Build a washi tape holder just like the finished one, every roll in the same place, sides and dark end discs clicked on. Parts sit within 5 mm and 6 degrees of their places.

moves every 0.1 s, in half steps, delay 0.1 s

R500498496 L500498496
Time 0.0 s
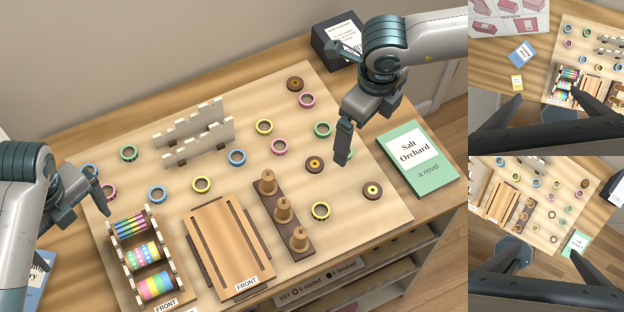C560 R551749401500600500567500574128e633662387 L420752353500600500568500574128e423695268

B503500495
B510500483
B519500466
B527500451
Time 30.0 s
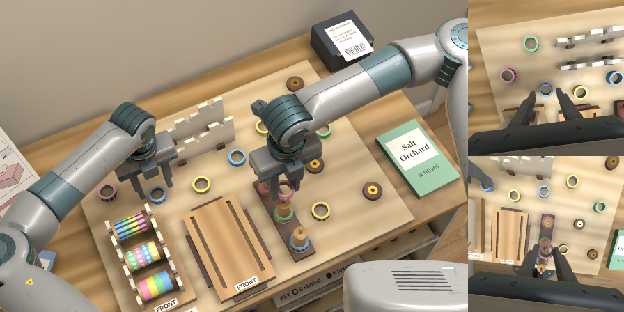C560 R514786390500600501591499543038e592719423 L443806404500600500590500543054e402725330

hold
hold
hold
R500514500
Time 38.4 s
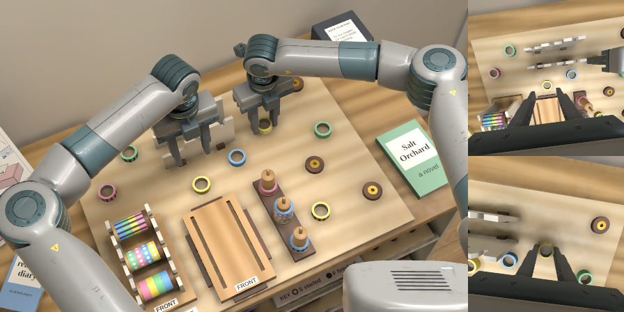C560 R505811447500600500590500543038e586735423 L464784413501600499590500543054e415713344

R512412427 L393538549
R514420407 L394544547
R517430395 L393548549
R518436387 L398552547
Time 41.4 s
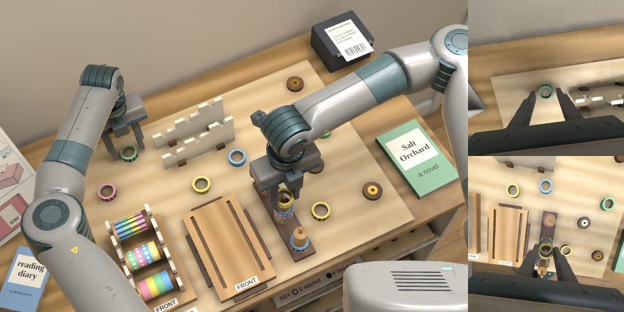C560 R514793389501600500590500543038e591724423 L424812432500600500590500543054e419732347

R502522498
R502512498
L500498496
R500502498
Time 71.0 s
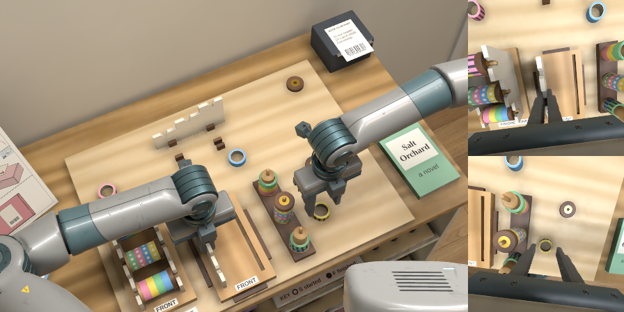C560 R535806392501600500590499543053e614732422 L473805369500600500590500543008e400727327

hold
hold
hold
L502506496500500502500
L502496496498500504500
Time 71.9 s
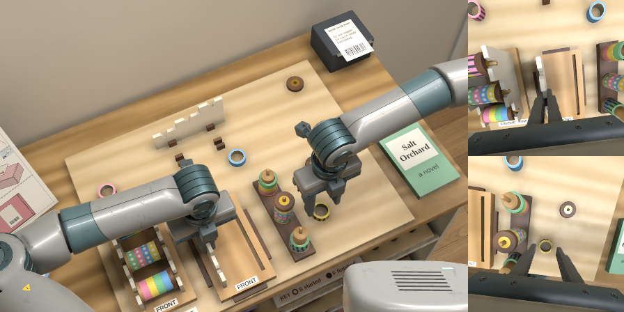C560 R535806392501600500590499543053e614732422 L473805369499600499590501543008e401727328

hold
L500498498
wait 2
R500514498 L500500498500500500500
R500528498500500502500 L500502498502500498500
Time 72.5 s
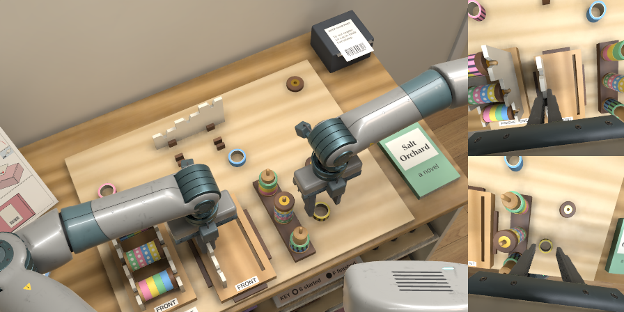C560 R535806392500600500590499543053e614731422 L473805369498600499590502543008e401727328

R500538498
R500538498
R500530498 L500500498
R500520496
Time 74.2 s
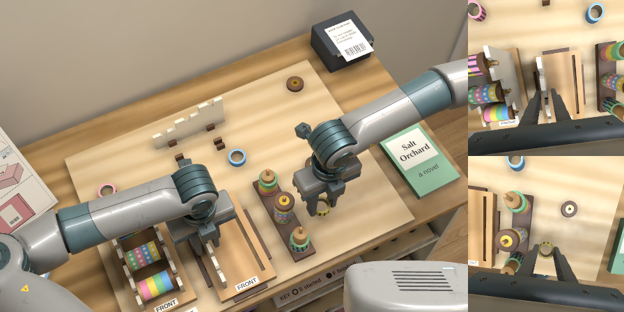C560 R534804391499600500590500543038e614732422 L473803369500600500590500543028e400726327

R458398432e423430509 L485398509
R449422419e405440508 L464396521
R452450422 L439414537500500500506
R461478436 L417442551
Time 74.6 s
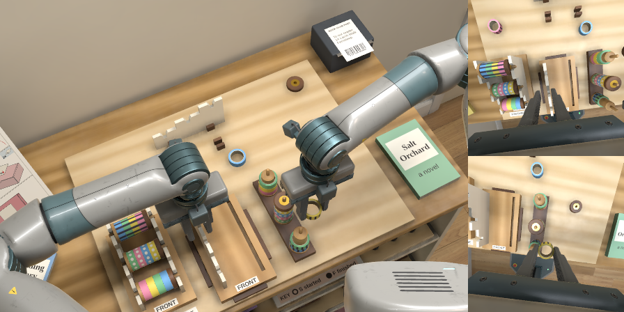C560 R527787379499600500590500543038e601720423 L469786371500600500590500543031e399716325

R475496460 L403470560500500500507
R488506479 L398490566
R497508492 L398508566500500502507
L398522566
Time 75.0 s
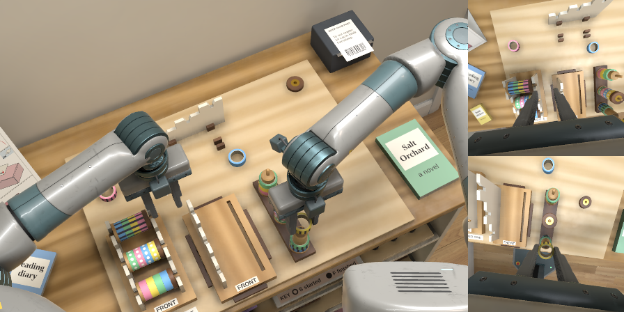C560 R522786372500600500590500543038e590718423 L452781382501600500590500543048e396713319

L400536564502500502506
L400546562e501526506
L405556560
L409562558
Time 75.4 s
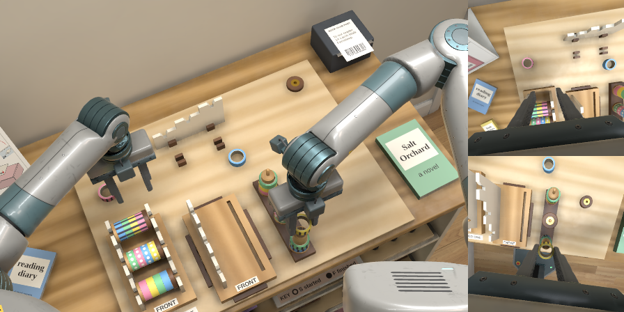C560 R522786372500600500590500543038e590718423 L434787394501600499591500542054e395717318

L417568553
L426572548
L443566537
L462550527
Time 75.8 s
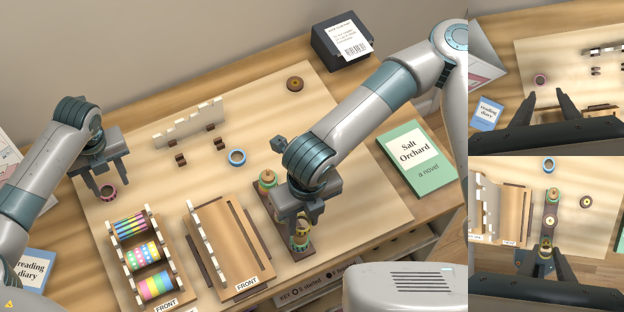C560 R522786372500600500590500543038e590718423 L419800403501600499590500543054e396724321

L477532514
L489518507
L496510504
hold
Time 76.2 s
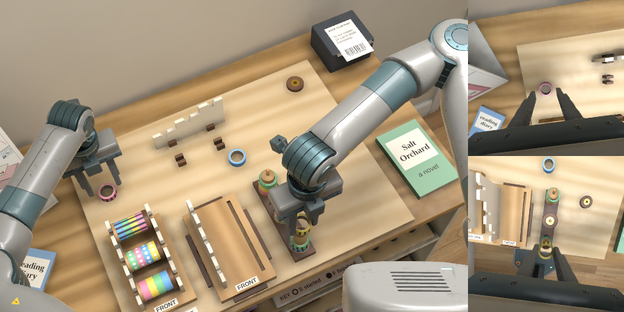C560 R522786372500600500590500543038e590718423 L414806406500600500591500542054e397728323

hold
hold
R502498498
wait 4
L504496500
hold
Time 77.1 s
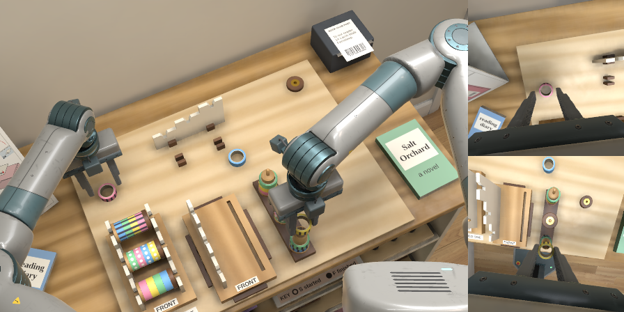C560 R522786372500600500590500543038e590718423 L414806406500600500591500542054e397728323

hold
L502498498
hold
R502502498 L500500498
R502516498 L500512496
R502534498 L502528496e505510508
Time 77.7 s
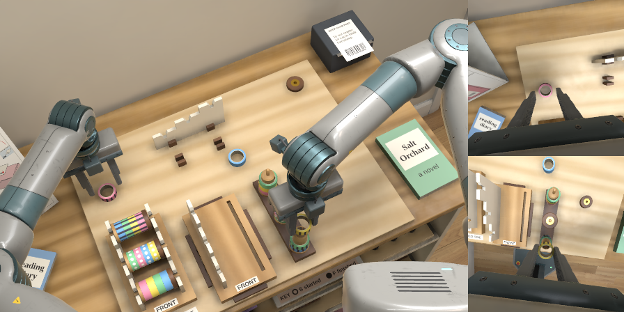C560 R522786372500600500590500543038e590719423 L414806406500600500591500542054e397728323

R502552498 L502538496
R502560498 L502538498500498500500
R502558498 L502528498
R502548498 L502518498
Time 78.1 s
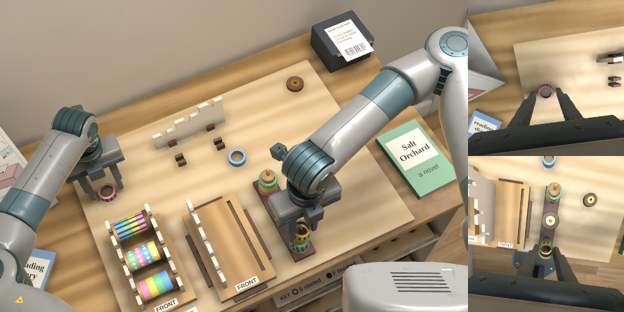C560 R522795372500600500590500543038e590725423 L414812406500600500590500543054e398730323

R502534498 L502508498
R502520498
R502508498500500500497
hold
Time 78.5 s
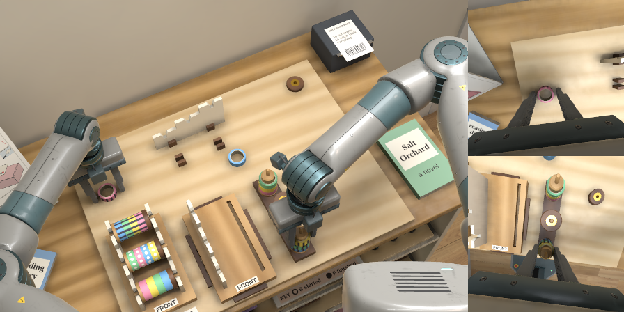C560 R522802372500600500590500543039e590730423 L414815406500600500590500543054e398732323

R502500498
R502500498500500500515 L502498498500500500483
hold
hold
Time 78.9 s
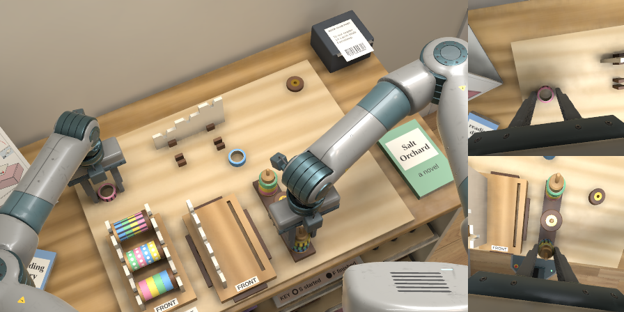C560 R522802372500600500590500543051e590731423 L414815406500600500590500543040e398732323

hold
R500490500 L502498498500500500496
R500472500e498474500
R503444508 L500488498
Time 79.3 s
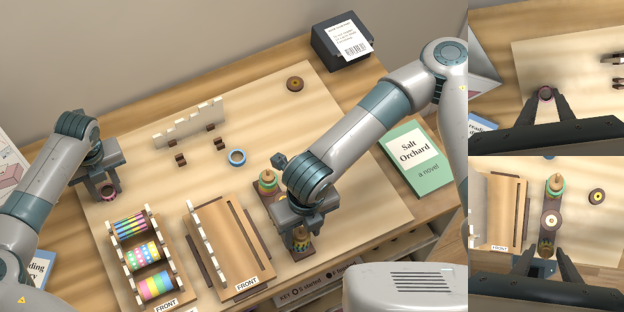C560 R522801372500600500590500543054e590731423 L414815406500600500590500543039e398732323

R508416525 L500472498
R516414554 L508444497
R523438588 L527414492
R529476613 L550398484
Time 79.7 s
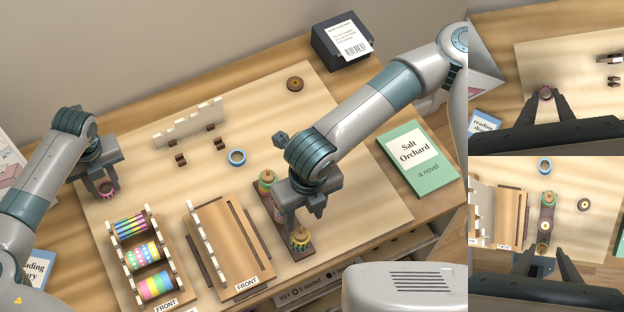C560 R524788378500600500590500543054e594721424 L415809406500600500590500543038e398730323

R531512625 L576400476
R532536623500498500503 L597418468e507454511
R530554619e563530493 L612434463
R529564613 L618450460
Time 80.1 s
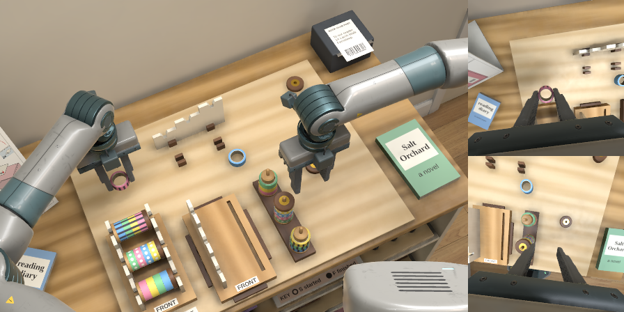C560 R529790400500600499590501543057e610722423 L429792402499600501590500543038e397721322

R527568607 L624460458
R521564586 L628470457
R515552561 L628476457
R507536533 L630482457
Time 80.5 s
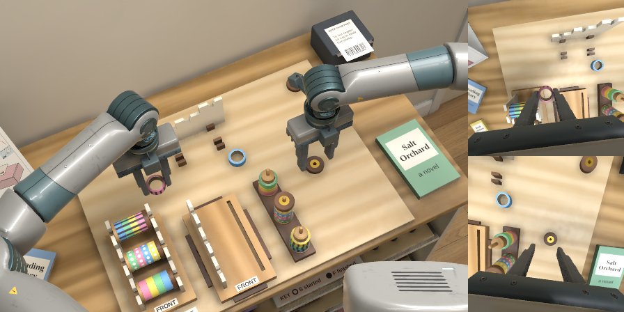C560 R533802418500600498590501543057e618728421 L450785395499600501590501543038e399716325

R505522514 L628488455
R502512504 L630490455e546488554
L628494457
L630496457
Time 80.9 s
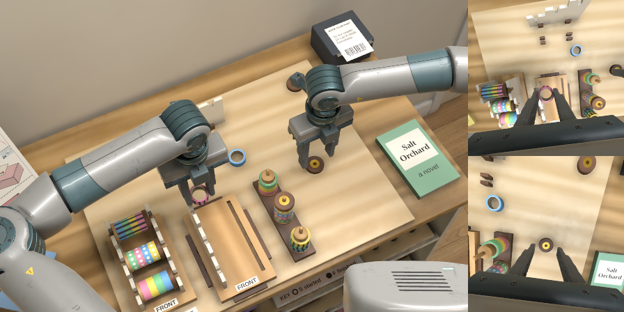C560 R534806422500600499590500543057e619731421 L474783387499600500590501543038e406714334

L630500457
L628502457
L628506457
L624508458
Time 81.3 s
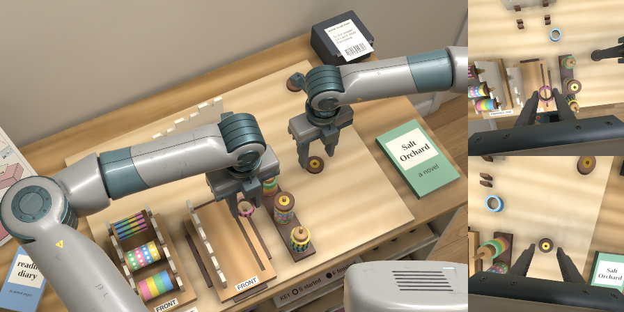C560 R534806422500600499590500543057e619731421 L497784380499600500590501543038e418712346

L620510458
L601508464e578500549
L577508472
L548504482
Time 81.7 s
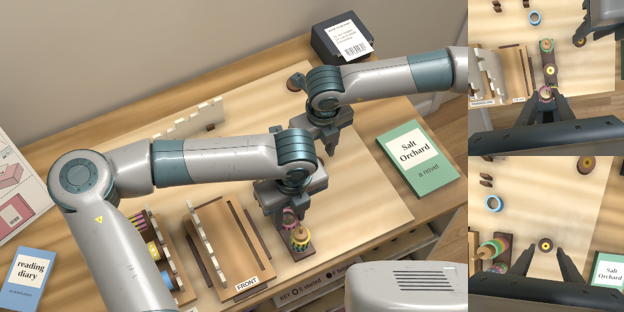C560 R534806422500600499590500543057e619731421 L518786374499600500590501543038e434712357

L525502488
L511500493
hold
hold
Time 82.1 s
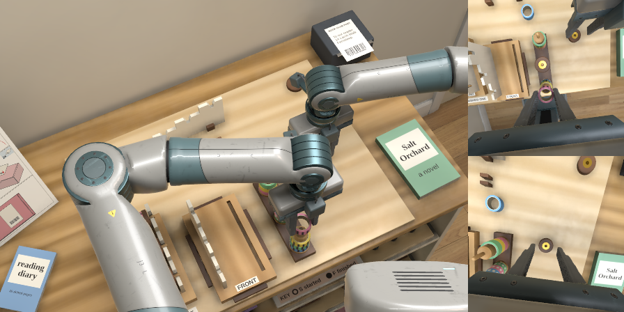C560 R534806422500600499590500543057e618731421 L522786372500600500590500543038e439712360

hold
hold
hold
L496500496
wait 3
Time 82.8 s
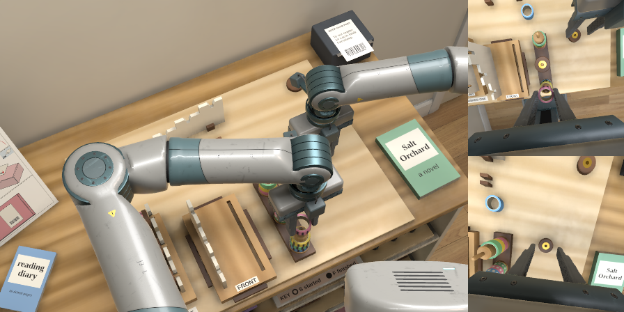C560 R534806422500600499590500543057e619731421 L522786372500600500590500543038e439712360

hold
L500510498
L500524498
L500540496
L500548496
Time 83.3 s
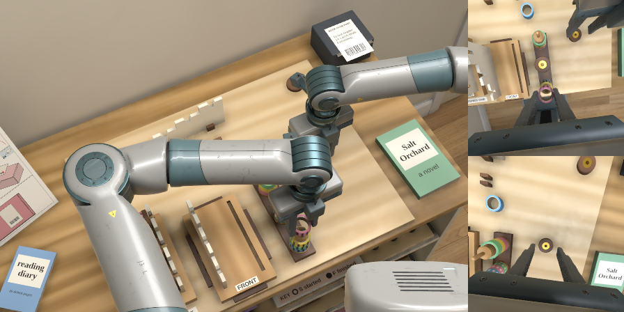C560 R534806422500600499590500543057e619731421 L522788372500600500590500543038e439714360

L500544496
L500534498
L500522498
L498512498500500500516
